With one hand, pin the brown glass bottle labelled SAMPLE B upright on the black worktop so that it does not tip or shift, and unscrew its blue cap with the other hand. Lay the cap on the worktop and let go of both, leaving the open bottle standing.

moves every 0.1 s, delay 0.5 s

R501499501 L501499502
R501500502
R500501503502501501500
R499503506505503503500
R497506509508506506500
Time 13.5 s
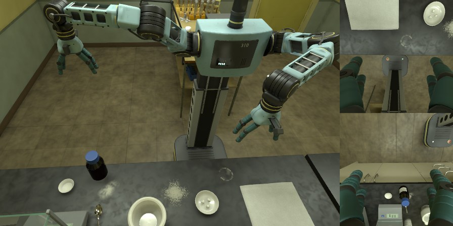C545 R411617426500600500600500508111t519434631i519566631m481566631r481434631e488569425 L580640364500600500400500492111t519566631i519434631m481434631r481566631e637584417

R495508512512508509500 L502500501
R492509516516510512500
R490509520520512515500
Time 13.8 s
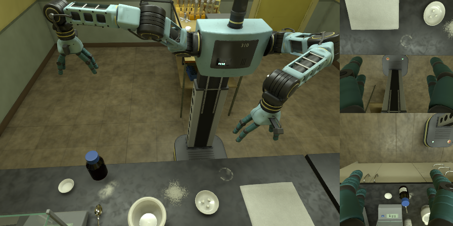C545 R411618426500600500600500508111t519434631i519566631m481566631r481434631e487569425 L580640364500600500400500492111t519566631i519434631m481434631r481566631e636584417

R488508525523513518500
R488506528526513522500
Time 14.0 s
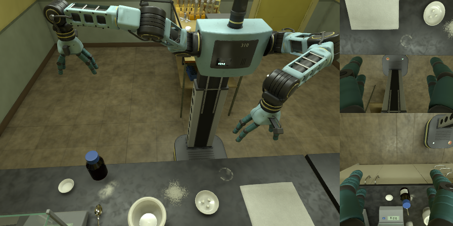C545 R411618427498600503600501506111t519434631i519566631m481566631r481434631e488569424 L580640364500600500400500492111t519566631i519434631m481434631r481566631e636584417

R488501531528513526500
R488495532530511530500
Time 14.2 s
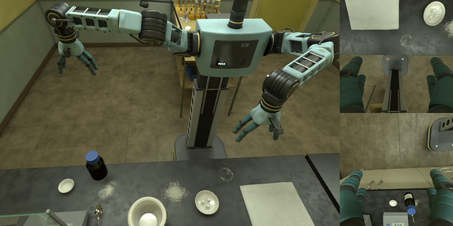C545 R409620429492599513600508500111t519434631i519566631m481566631r481434631e490573420 L580640364500600500400500492111t519566631i519434631m481434631r481566631e637584417

R489488531532509533500
R490481527534506536500
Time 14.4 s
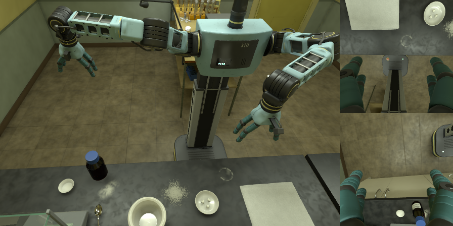C545 R406622433484595526598519494111t519434631i519566631m481566631r481434631e492578416 L581640364500600500400500492111t519566631i519434631m481434631r481566631e637584417

R493474522535502538500
R496469514536497540500
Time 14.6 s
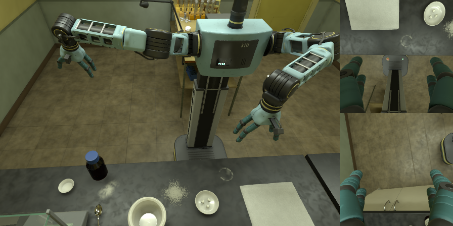C545 R404623437476589538595529491111t519434631i519566631m481566631r481434631e493581413 L580640364500600500400500492111t519566631i519434631m481434631r481566631e637584417

R500465504536492540500
R504464493536486539500
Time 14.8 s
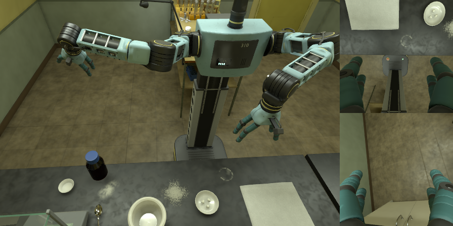C545 R401621444462572558585552493111t519434631i519566631m481566631r481434631e497595406 L580640364500600500400500492111t519566631i519434631m481434631r481566631e637584417

R509466481537481537500e522590529
R514471471537476534500e522588541
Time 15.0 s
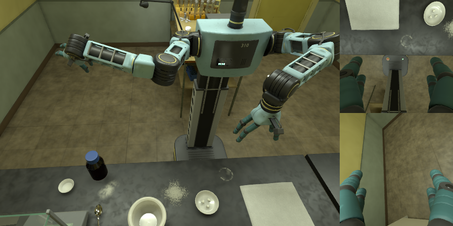C545 R399617448450549571572569503111t519434631i519566631m481566631r481434631e501608404 L581640364500600500400500492111t519566631i519434631m481434631r481566631e637584417

R518480461537471529500e522583552
R522490454536468523500e520577563
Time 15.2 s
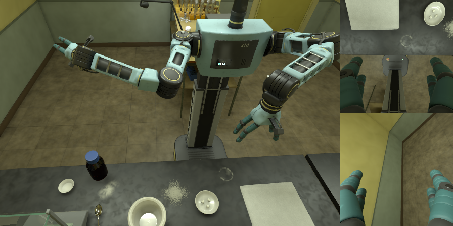C545 R398611450439520577554582521111t519434631i519566631m481566631r481434631e505622404 L580640364500600500400500492111t519566631i519434631m481434631r481566631e637584417

R524503449536465517500e518569571
R525515446535464511500e515559578
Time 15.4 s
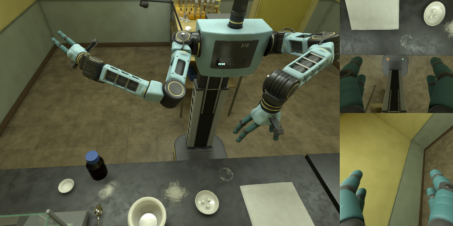C545 R399604447431490572532585542111t519434631i519566631m481566631r481434631e508637408 L580640364500600500400500492111t519566631i519434631m481434631r481566631e637584417

R524527442535463505500e509548582
R521539438536462500500e500537584
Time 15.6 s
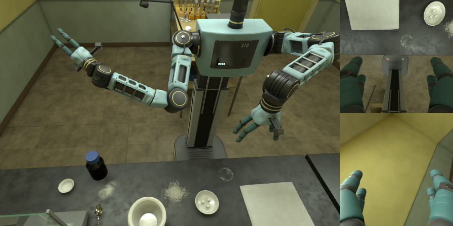C545 R401599441425463555508578562111t519434631i519566631m481566631r481434631e512651415 L580640364500600500400500492111t519566631i519434631m481434631r481566631e636584417

R520552434537462496500
R520564433537462492500
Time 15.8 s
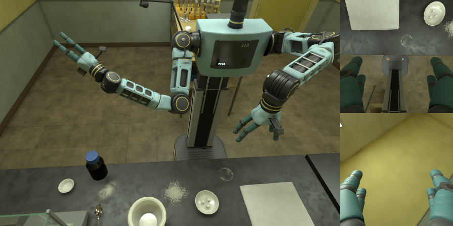C545 R405598432422446531487563577111t519434631i519566631m481566631r481434631e515663426 L580640364500600500400500492111t519566631i519434631m481434631r481566631e636583417

R523575436538463490500e478508575
R527582444537465488500e475501569
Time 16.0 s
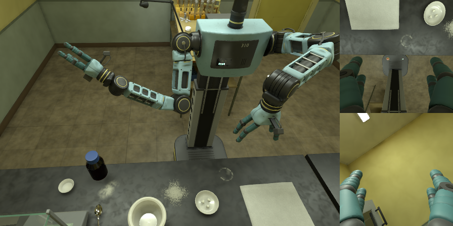C545 R409602422421439503467546583111t519434631i519566631m481566631r481434631e517672439 L581640364500600500400500492111t519566631i519434631m481434631r481566631e636584417

R532586455536467488500e474495563
R534585469534470488500e475490557
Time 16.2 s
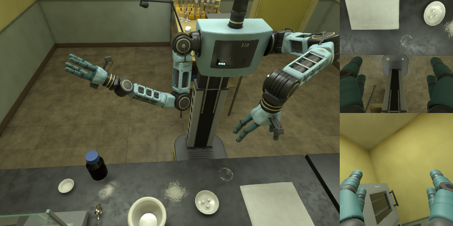C545 R413609410423442473450529581111t519434631i519566631m481566631r481434631e517677453 L581640364500600500400500492111t519566631i519434631m481434631r481566631e636584417

R534580481531474488500e477487549
R532572492527477489500e480486541
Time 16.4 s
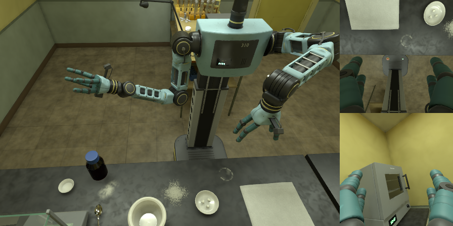C545 R416621398429455446434515574111t519434631i519566631m481566631r481434631e513679466 L580640364500600500400500492111t519566631i519434631m481434631r481566631e636584417

R529561499523481490500e483487533
R525549503519485492500e486488526
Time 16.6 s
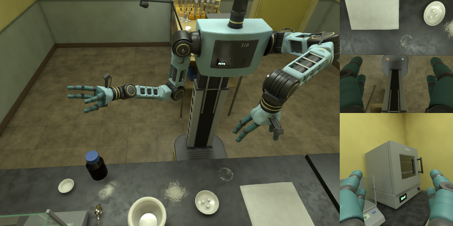C545 R421636389439473426422506562111t519434631i519566631m481566631r481434631e509679476 L580640364500600500400500492111t519566631i519434631m481434631r481566631e636584417

R519535505514489494500
R512522504509493496500
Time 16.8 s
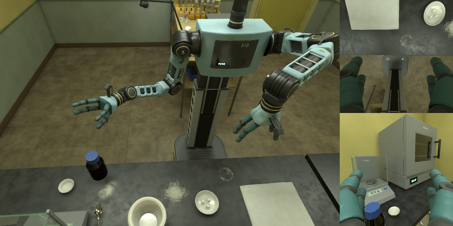C545 R427651384450491414413500550111t519434631i519566631m481566631r481434631e506677485 L580640364500600500400500492111t519566631i519434631m481434631r481566631e636584417

hold
hold
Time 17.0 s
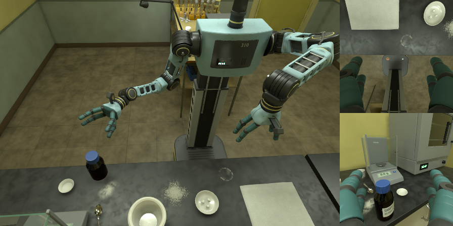C545 R433662384460506408408499540111t519434631i519566631m481566631r481434631e503675491 L580640364500600500400500492111t519566631i519434631m481434631r481566631e636584417

hold
R501499501
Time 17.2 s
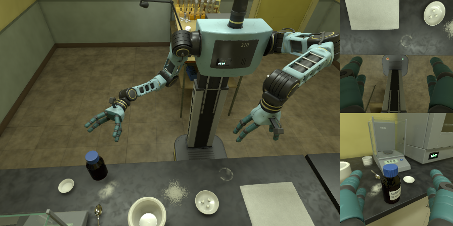C545 R436670384467516407406499533111t519434631i519566631m481566631r481434631e501673495 L580640364500600500400500492111t519566631i519434631m481434631r481566631e636584417

hold
hold
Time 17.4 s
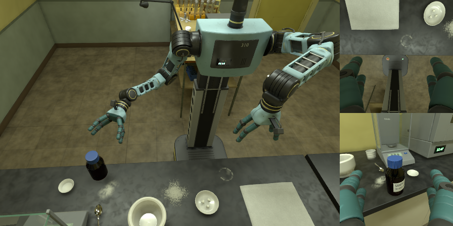C545 R438672385470520407405500530111t519434631i519566631m481566631r481434631e500672496 L580640364500600500400500492111t519566631i519434631m481434631r481566631e636584417

hold
hold
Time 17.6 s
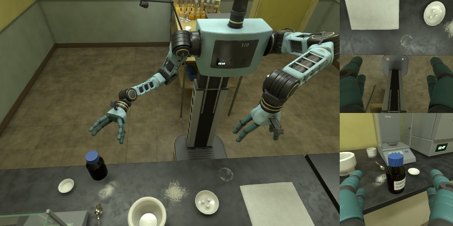C545 R438673385471521407405500530111t519434631i519566631m481566631r481434631e500672496 L580640364500600500400500492111t519566631i519434631m481434631r481566631e636584417

R502498502
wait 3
R497509491499500500500t500502500i500498500m500498500r500502500
R494520480497500501500t500507502i500489503m500489503r500511503
R491527471496500501500t500504500i500496500m500496500r500504500
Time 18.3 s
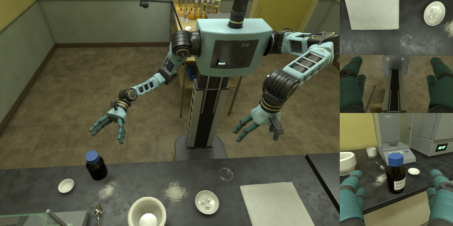C545 R438672385471521407405500530111t519434631i519566631m481566631r481434631e500672497 L580640364500600500400500492111t519566631i519434631m481434631r481566631e636584417

R491529468495500502500t500505501i500493502m500493502r500507502
R490528467496500502500t500515503i500477503m500477503r500523503
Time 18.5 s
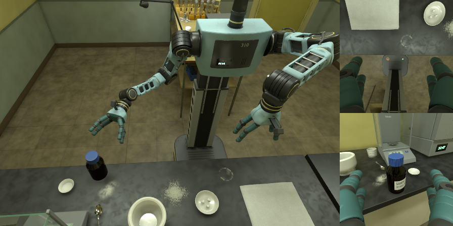C545 R438672385471521407405500530111t519434631i519566631m481566631r481434631e500672497 L580640364500600500400500492111t519566631i519434631m481434631r481566631e636584417

R490527467496500502500t500503499i500499499m500499499r500502499
R489523469496501501500i500502497m500502497
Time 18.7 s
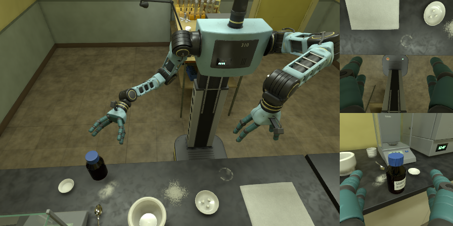C545 R437674383471520407405500530111t519435631i519565631m481565631r481435631e500672496 L581640364500600500400500492111t519566631i519434631m481434631r481566631e636584417

R490519471497501501500t500497497i500507496m500507496r500493496
R492514475497501501500t500502499i500501498m500501498r500498498
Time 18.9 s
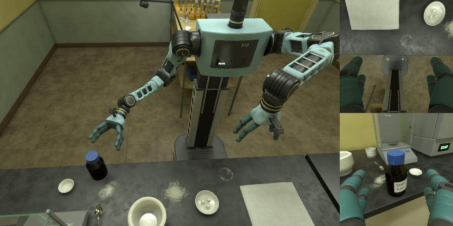C545 R435680376471517406405500530104t519439632i519560632m481560632r481440632e496673491 L580640364500600500400500492111t519566631i519434631m481434631r481566631e636584417

R495510479498500501500t500504500i500497499m500497499r500502499
R496506485498500500500t500505500i500495500m500495500r500504500
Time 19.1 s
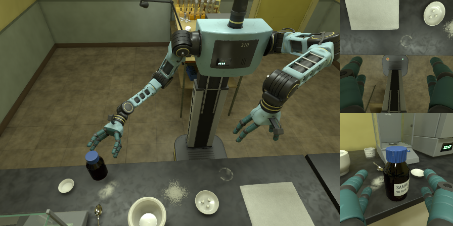C545 R434683372471514405404500530088t519446634i519550635m481550635r481450635e494673489 L580640364500600500400500492111t519566631i519434631m481434631r481566631e636584417

R497503489t500505500i500495500m500495500r500504500
R499501494499500500500t500505500i500495500m500495500r500505500
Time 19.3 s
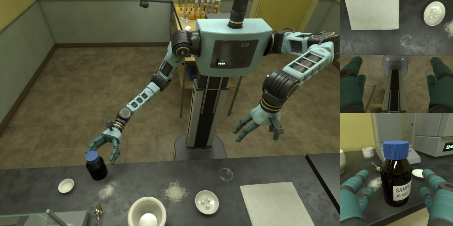C545 R432688365470511405405500530095t519444631i519555632m481555632r481445632e492674480 L580640364500600500400500492111t519566631i519434631m481434631r481566631e636584417

R500500498t500505500i500495500m500495500r500504500
Rt500505500i500495500m500495500r500504500
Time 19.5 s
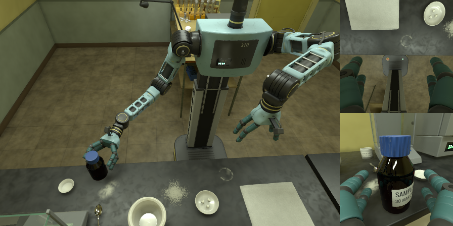C545 R431690361470510405405500530091t519446631i519554631m481554631r481446631e494675474 L580640364500600500400500492111t519566631i519434631m481434631r481566631e636584417

Rt500505500i500495500m500495500r500505500
Rt500505500i500495500m500495500
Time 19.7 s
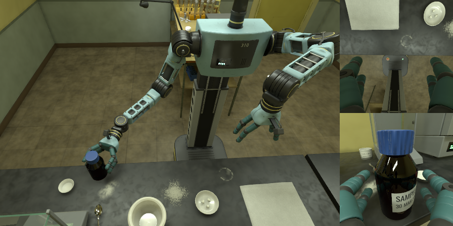C545 R430691359470509405405500530087t519448631i519552631m481552631r481447631e494675472 L580640364500600500400500492111t519566631i519434631m481434631r481566631e636584417

Rt500505500i500495500m500495500r500505500
R501496501t500505500i500495500m500495500r500505500
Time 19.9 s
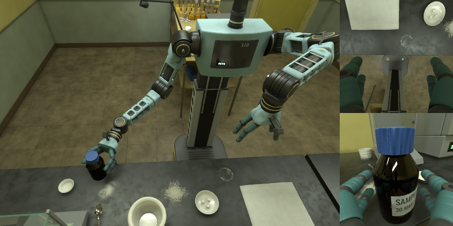C545 R430691358470509405405500530081t519451631i519549631m481549631r481450631e494675470 L580640364500600500400500492111t519566631i519434631m481434631r481566631e636584417

R501493501t500505500i500495500m500495500r500505500
R501490501t500501500i500495500m500495500r500505500
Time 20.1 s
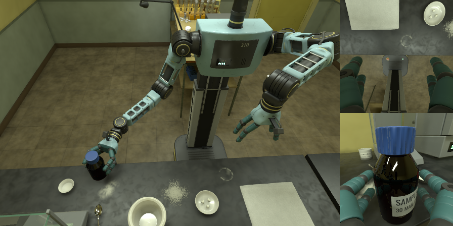C545 R430691358470509405405500530074t519455631i519546631m481546631r481452631e494675469 L580640364500600500400500492111t519566631i519434631m481434631r481566631e636584417

R500488501i500501500m500500501r500505500
R501490501t500503500i500496500m500496500
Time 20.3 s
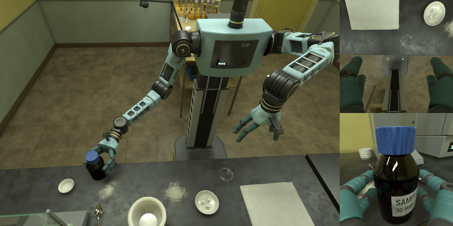C545 R430691358470509405405500530069t519458631i519543631m481543631r481455631e494675469 L580640364500600500400500492111t519566631i519434631m481434631r481566631e636584417

Rt500517497i500476496m500475496r500524496
R501496502t500530493i500456487m500456486r500542488
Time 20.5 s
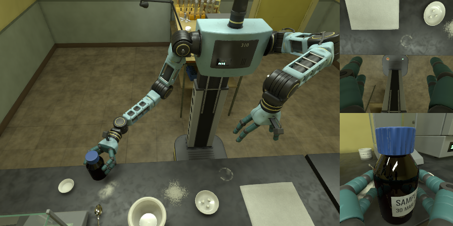C545 R430691358470509405405500530065t519460631i519541631m481541631r481458631e494675470 L580640364500600500400500492111t519566631i519434631m481434631r481566631e636584417

Rt500535489i500449479m500448478r500550480
hold
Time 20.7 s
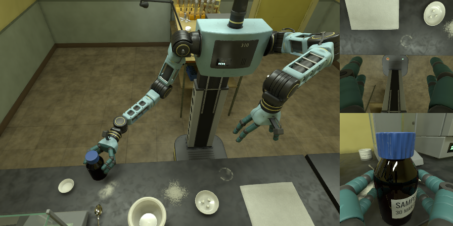C545 R430689358470509405405500530065t519459631i519541631m481541631r481459631e493675471 L580640364500600500400500492111t519566631i519434631m481434631r481566631e636584417

Rt500533490m500449479
R501496501i500451480 L501499502500501500500t500497501i500504502m500504502r500496502
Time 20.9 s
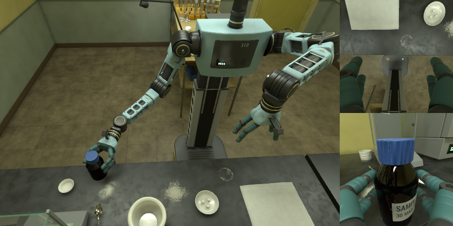C545 R430688358470509405405500530062t519461631i519540631m481540631r481461631e492675471 L580640364500600500400500492111t519566631i519434631m481434631r481566631e636584417

R501491501 L501500502500503500500t500492503i500512504m500512504r500488504
R505486501500499500500 L501500502500506500500t500496501i500507502m500507502r500493502
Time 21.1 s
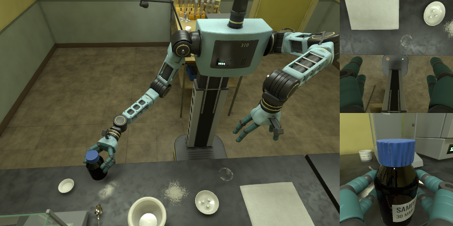C545 R430688358470509405405500530059t519463630i519538631m481539631r481462631e492675471 L580640364500600500400500492111t519566631i519434631m481434631r481566631e636584417

R513482501500498500500e487494514 L502500502500510500500t500487503i500521504m500521504r500479504
R523483500500495500500e489495516 L503500502500513500500t500500499i500500499m500500499r500500499
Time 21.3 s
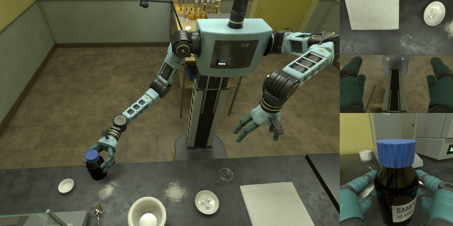C545 R430688358470509405405500530058t519464630i519538631m481539631r481462631e492675471 L580640364500600500400500492111t519566631i519434631m481434631r481566631e636584417

R534485499499493501500t499530491m500448478r500549479e495497515 L503500502499516501500t500487502i500519502m500519502r500481502
R545490498499490501500e502500514 L503500502499517501500t500503499i500494498m500494498r500506498
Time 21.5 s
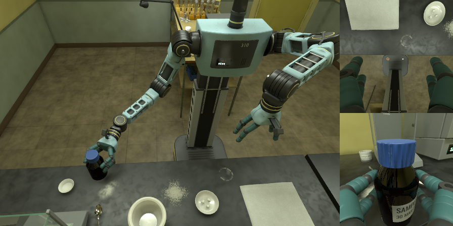C545 R429687358470509405405500530058t519464630i519538631m481539631r481462631e491674472 L580640364500600500400500493110t519563632i519437633m481437633r481563633e636584417

R556494498500487500500e508501513 L503501502500518501500t500489501i500516501m500516501r500484501
R563496498500485500500e511502512 L504501503500518500500t500505498i500492498m500492498r500508498
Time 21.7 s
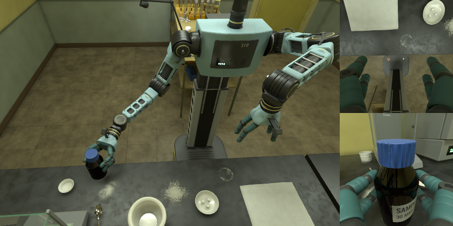C545 R431685358471509405404501529054t520465630i519535631m481539631r481462631e489673474 L580640364501600501400501498099t519559633i519444634m481444634r481556634e637584417

R566498498500485500500e512503511 L504502503500518500500t500491500i500514500m500514500r500486500
R568498497500484500500e511503509 L504502503500518500500t500506498i500491497m500491497r500509497
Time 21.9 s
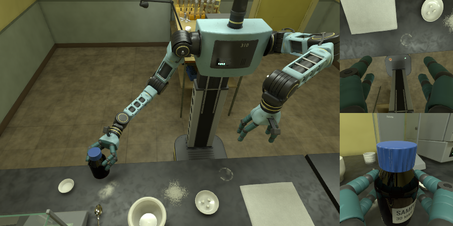C545 R435683358474509404403500526054t520465630i519535631m481539631r481462631e488673477 L581640364500600500400500507091t519556634i519449635m481449635r481551635e637584416

R568498498500484500500e510503507 L504502502500518500500t500492500i500512499m500512499r500488499
R568498498499484500500e509502506 L504503502500518500500t500503499i500492498m500492498r500508498
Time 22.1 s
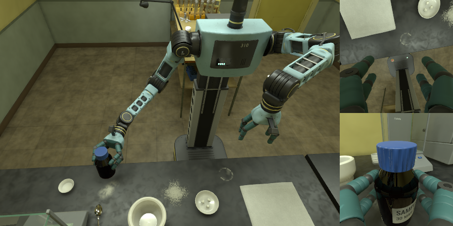C545 R444682357481509402402500520054t520465630i519535631m481539631r481462631e489673480 L581640364500600500402500517085t519553634i519451635m481451635r481549635e638585416

R568498499499484500500 L503503502500518500500t500493499i500508499m500508499r500492499
R568499500499484500500 L503504503499518500500t500506498i500488497m500488497r500512497
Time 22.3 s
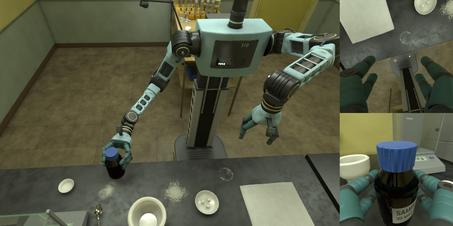C545 R455682357489509401401500511054t520465630i519535631m481539631r481462631e491673482 L581641364500600500404500528082t519552633i519453635m481453635r481547635e638585416

R568498500500484500500 L503504503499518500500
R568498501500484500500 L504504503500518500500t500505499i500490498m500490498r500510498
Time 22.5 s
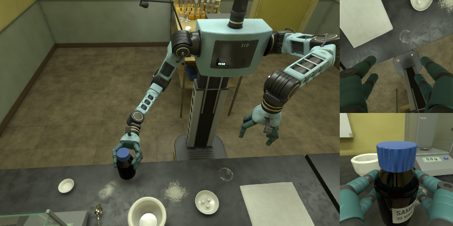C545 R464682356495509401400500505054t520465630i519535631m481539631r481462631e492674483 L582641364500600500406500535080t519551633i519455634m481455634r481545634e639585416

R568498502500484500500 L504505502500518500500i500496499m500496499r500504499
R567499503500484500500 L504505502500519500500t500497500i500504500m500504500r500496500
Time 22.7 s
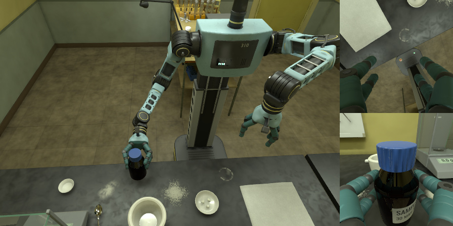C545 R478682356506509401400500494054t520465630i519535631m481539631r481462631e495674485 L582642364500600500412500547077t519549633i519455634m481455634r481545634e639586416

R567499503500484500500 L503506502500518501500t500490501i500516501m500516501r500484501
R567498504500484500500 L503506503500518501500t500495501i500507501m500507501r500493501
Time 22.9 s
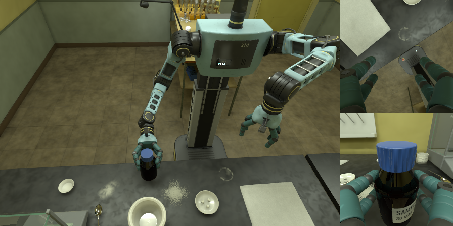C545 R489682356515509402401500485054t520465630i519535631m481539631r481462631e496674486 L582643365500600500418500557084t519552632i519451632m481451632r481549632e640586416

R568498504499484500500 L503507503500518500500t500485500i500522499m500522499r500478499
R568498505499484500500 L503507502500518500500t500503499i500495499m500495499r500505499
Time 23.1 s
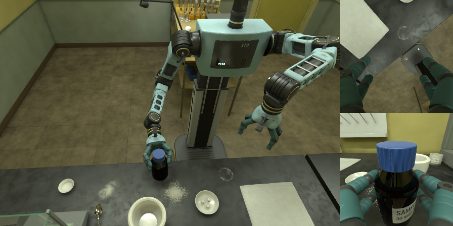C545 R501682356524509403403500476054t520465630i519535631m481539631r481462631e497675486 L583643365500600500424500565089t519553631i519447631m481447631r481553631e641587416

R567499506500484500500 L503507502500518500500t500504499
R567499507500484500500 L503507502500518500500t500507499i500489499m500489499r500511499
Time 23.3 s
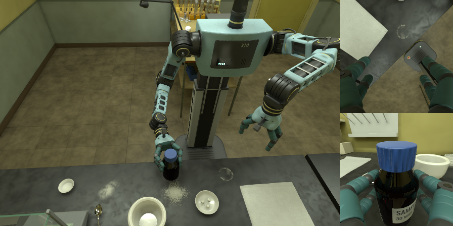C545 R512682357533509406405500467054t520465630i519535631m481539631r481462631e498675486 L583644365500600500432500573082t519550632i519451632m481451632r481549632e641588415

R567499507500484501500 L503508502499518500500
R567499508500484501500t499530492i501454481m501448478r501549480 L502509502499518500500t500499500i500500499m500500499r500500499
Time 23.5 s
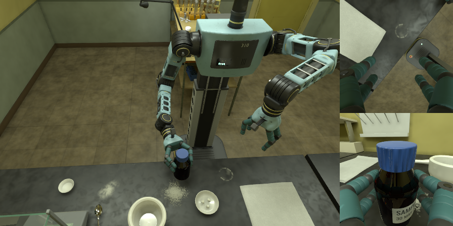C545 R523682358541509409409500459054t520465630i519535631m481539631r481462631e499676484 L584646365500600500440500580070t519545632i519458632m481458632r481542632e642589415

R566499508500484500500i501454480m501448478r501549479 L502509502500518500500t500498500i500501500m500501500r500499500
R565499508500485500500i501454480m501448478r501549479 L502509502500518500500t500496500i500505500m500505500r500495500
